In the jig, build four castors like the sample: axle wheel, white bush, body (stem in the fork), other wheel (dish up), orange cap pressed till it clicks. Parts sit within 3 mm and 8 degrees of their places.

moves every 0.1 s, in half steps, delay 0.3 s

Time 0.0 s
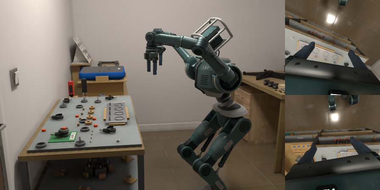C514 R523572775500600500527500404110e554532842 L512575698501600500528500404110e579533669

hold
R500494500 L500494500
R500482500e500482500 L500482500e500482500
R500466500e500464500 L500464500e500464500
R500452500e500456500 L500452500e500456500
R500448500e501456497 L500450500e501456502
R500454500e500458500 L500456500e501458502
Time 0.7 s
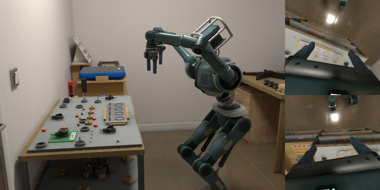C514 R523568775500600500527500404110e554528842 L512570698501600500528500404110e579529669

R500460500e500460500 L500460500e500460500
R500462500e500460500 L500462500e500460500
R500470500e499462503 L500468500e501462496
R500486500e499474503 L500484500e501474496
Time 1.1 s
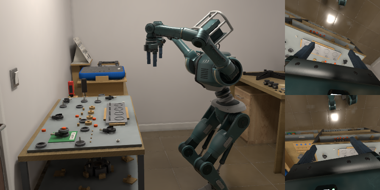C514 R523558776500600500527500404110e554519842 L512560698501600500528500404110e579520669

R500498500
hold
hold
hold
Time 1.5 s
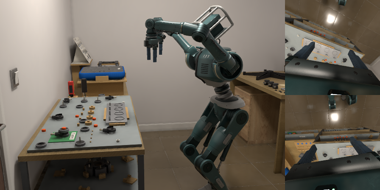C514 R523554775500600500527500404110e554513842 L512556698501600500528500404110e579514669

hold
B505501498
B515503495
B527506490
B538508486
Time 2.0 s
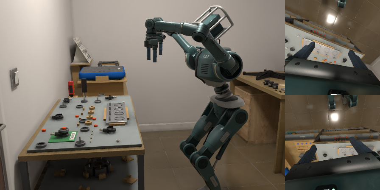C514 R523554775500600500527500404110e554513842 L512556698501600500528500404110e578514668

B547510483
B555511480
B559512478
B562512477
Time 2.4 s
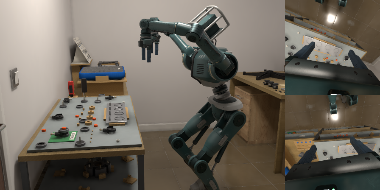C514 R512554773500600500524500403110e543513837 L498556696500600500524500403110e561514663

B562512477
B559512478
B554511480
B547510482
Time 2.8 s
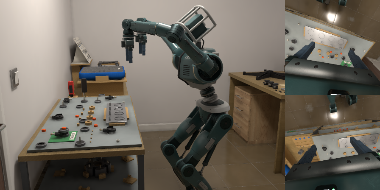C514 R490554768500600500517500401110e525513831 L470556693501600500518500402110e530514656

B538508486
B528506490
B516503494
hold
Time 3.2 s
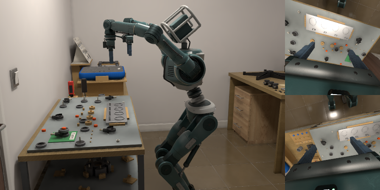C514 R470554766501600500511500401110e510513826 L446556691501600500512500401110e505514651

hold
hold
hold
hold
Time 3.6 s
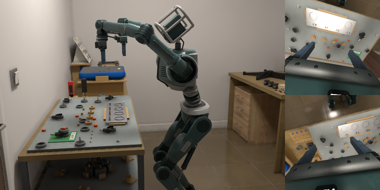C514 R465554766501600500509500400110e507513826 L439556692501600500510500401110e501514651

hold
hold
R478520503500500500460
R454544507500500500460
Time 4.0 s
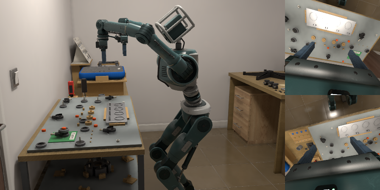C514 R465554766500600500510500400110e507513826 L440556692501600500510500401110e501514651

R444564510500500500460
R444574510e470524500
R444580510e470524498
R444580509e467528496
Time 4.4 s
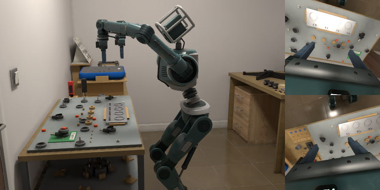C514 R457562767501600500509500400088e502517826 L440556691501600500510500401110e501514651

R444582509e466532495
R444580510e468532492
R444580510e462542494
R442580509e458552495
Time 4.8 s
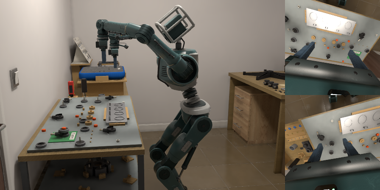C514 R445580769501600500509500400066e495523824 L440556691501600500510500401110e501514651

R442580509e463548491
R444580510499500503500e468540486
R444580510
R444580510
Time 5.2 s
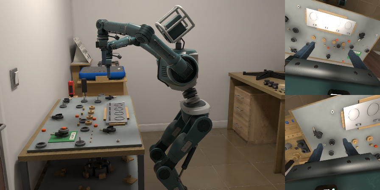C514 R432598772501600500509500400066e486533822 L440556692501600500510500401110e501514651

R444580509
R446580508e467562477
R458570506
R472560505
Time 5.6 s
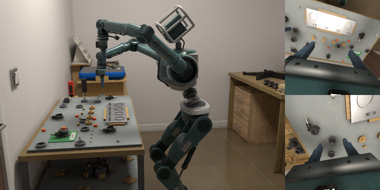C514 R420616774500600500509500400066e479543817 L440556691501600500510500401110e501514651

R486532503
R496510501
hold
hold
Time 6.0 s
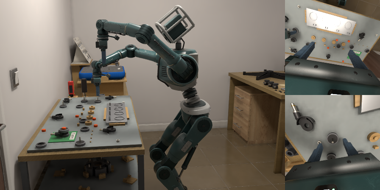C514 R414629776500600500509500400066e474552814 L440556691501600500510500401110e501514651

R500518500
R497536499
R497546499
R497544499
R500534500
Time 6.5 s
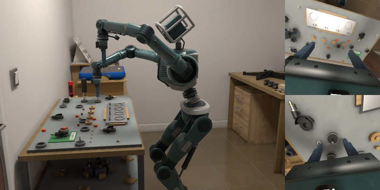C514 R414631776500600500509500400066e474554813 L440556691501600500510500401110e501514651

R500522500
R500512500
hold
hold
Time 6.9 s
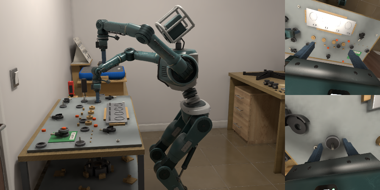C514 R413640776500600500510500400066e473558812 L440556691501600500510500401110e501514651

hold
R500498500500500500460
R500500500502500499460
R500500500500500500460
R500500500500500500460
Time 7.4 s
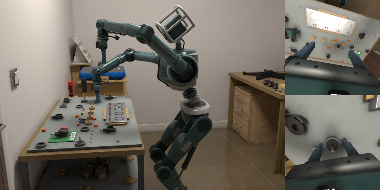C514 R413640776500600500510500400066e473559812 L440556691501600500510500401110e501514651

R501500502500500500460
R500500500500500500490
R500500500500500500490
R500500500500500500490
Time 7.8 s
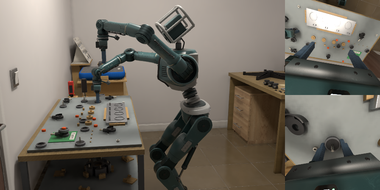C514 R413640776500600501510501400048e473559812 L440556691501600500510500401110e501514651

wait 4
R501474497
R506448492
R525442468501500497500
R544452443501500496500e502458487
R551462428500500494500e499464479
R555466424500500494500
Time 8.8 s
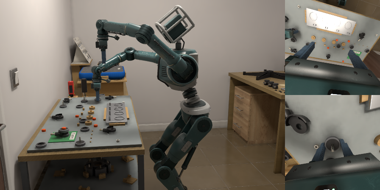C514 R414633774500600501509501400048e474554813 L440556692501600500510500401110e501514651

R556470422500500494500
R555472424500500494500
R556480422500500494500
R559488419500500494500e492484456
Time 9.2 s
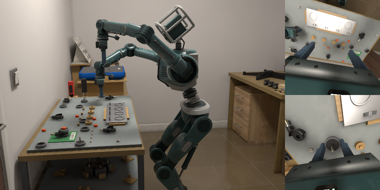C514 R425625758504600501509500400048e473547808 L440556691501600500510500401110e501514651

R559496419500500494500e491486450
R559498419500500494500
R558502421501500496500
R558508421501500496500
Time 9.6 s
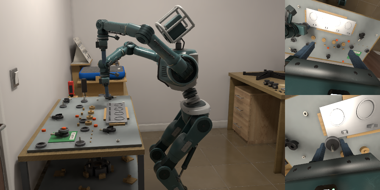C514 R438621741508600501509500400048e471544799 L440556692501600500510500401110e501514651

R556518422498500494500
R551528428498500494500
R535544452e495518453
R516550478
